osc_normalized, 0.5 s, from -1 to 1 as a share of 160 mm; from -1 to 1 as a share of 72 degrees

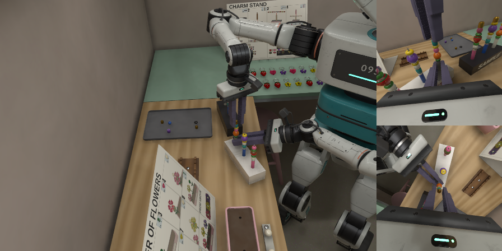R 339 -315 160, 0 0 -100, 91 -41 0, 21. L 337 -316 65, 39 -85 -35, -91 -41 0, 11. Base. Camera 1020 138 864, -53 -54 -66, -66 75 -9

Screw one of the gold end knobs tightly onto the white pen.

[-0.007, -0.019, 0.002, 0.000, 0.001, 0.482, 0.67, 0.000, 0.000, 0.000, 0.000, 0.000, 0.000, 0.86, 0.000, 0.000, 0.000]
